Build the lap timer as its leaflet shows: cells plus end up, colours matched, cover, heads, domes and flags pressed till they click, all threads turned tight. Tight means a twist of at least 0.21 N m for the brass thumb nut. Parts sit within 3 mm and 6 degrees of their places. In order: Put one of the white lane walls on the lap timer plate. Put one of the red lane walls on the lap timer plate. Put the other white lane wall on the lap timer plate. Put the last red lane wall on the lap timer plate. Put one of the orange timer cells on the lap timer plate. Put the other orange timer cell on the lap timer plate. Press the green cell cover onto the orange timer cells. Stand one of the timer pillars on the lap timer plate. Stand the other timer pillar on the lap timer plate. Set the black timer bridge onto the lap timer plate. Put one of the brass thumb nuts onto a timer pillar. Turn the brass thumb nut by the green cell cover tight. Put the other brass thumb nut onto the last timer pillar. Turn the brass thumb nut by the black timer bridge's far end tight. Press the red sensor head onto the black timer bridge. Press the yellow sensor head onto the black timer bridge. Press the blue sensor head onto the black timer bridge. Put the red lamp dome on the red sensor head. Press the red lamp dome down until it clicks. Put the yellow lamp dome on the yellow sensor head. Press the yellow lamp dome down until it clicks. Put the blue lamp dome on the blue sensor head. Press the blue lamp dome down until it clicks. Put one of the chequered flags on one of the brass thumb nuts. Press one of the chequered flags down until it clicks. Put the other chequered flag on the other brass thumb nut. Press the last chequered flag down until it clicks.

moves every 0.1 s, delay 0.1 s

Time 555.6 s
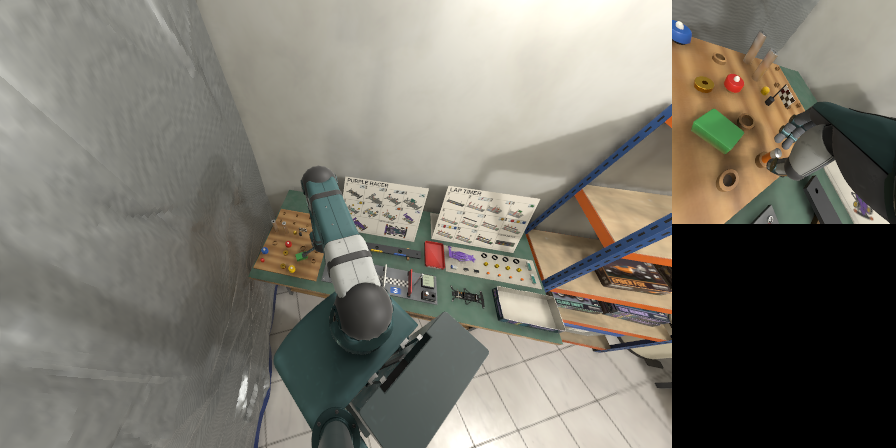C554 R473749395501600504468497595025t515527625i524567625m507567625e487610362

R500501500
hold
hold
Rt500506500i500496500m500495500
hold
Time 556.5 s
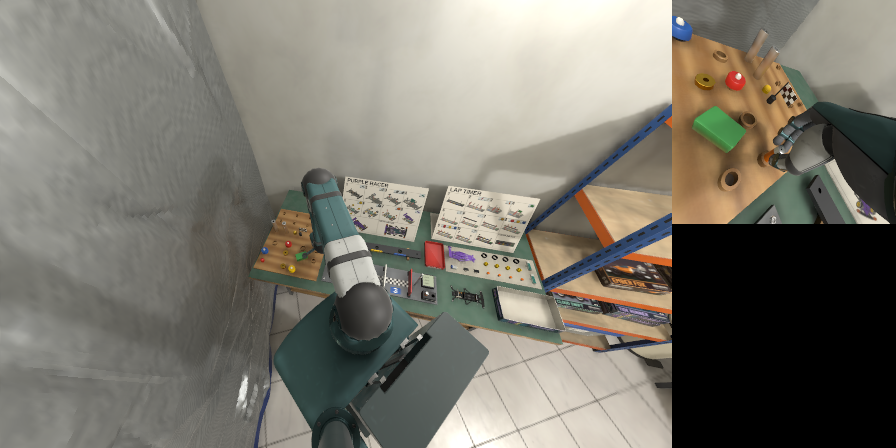C554 R473751396501600504468496595011t515534625i524561625m507560625e487611362

Rt500501500i500495500m500497500
Ri500497500m500500499
Rt500507497i499499499m499497498
Rt501513496i499498499m499495498
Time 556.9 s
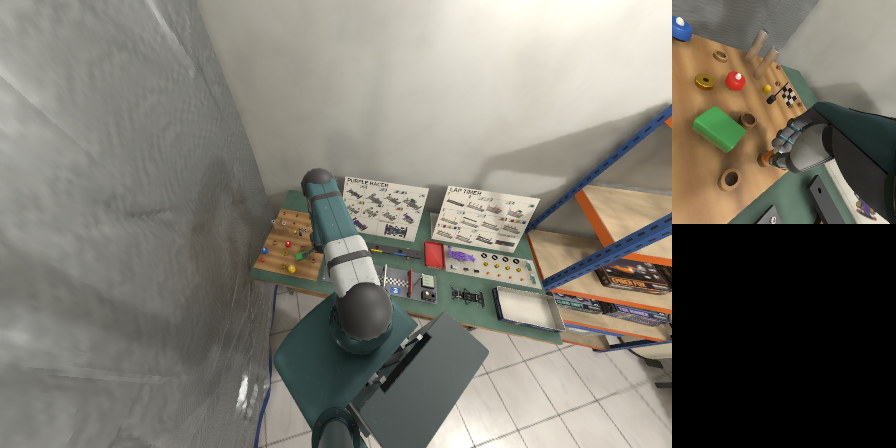C554 R473750396501600504468496595008t515534625i524557626m507558625e487611362

hold
Rt501510497i499496498
R500496500i499495498
R500490500
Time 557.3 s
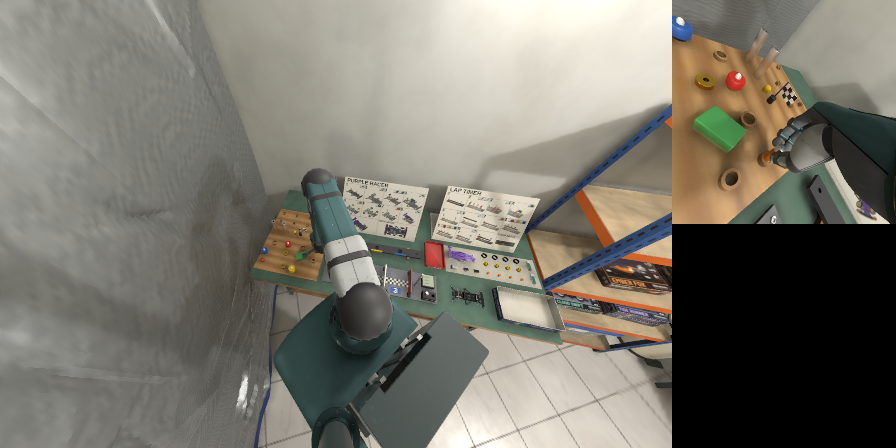C554 R473750395501600504468496595005t516537624i524559625m506557625e487611362

R500480500
R500470500
R509465496500501500500
R524464489500504500500
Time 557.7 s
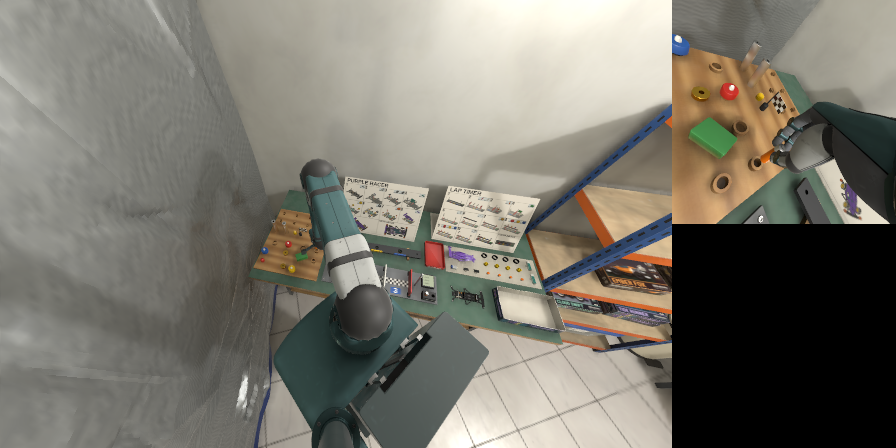C554 R474740395501600504469496595005t516537624i524558625m506557625e488603361

R539472482500508500500t500511496i498494498m500494497
R551485477499511500500t500512496
R557494475499513500500
R558496475500515500500i499493498
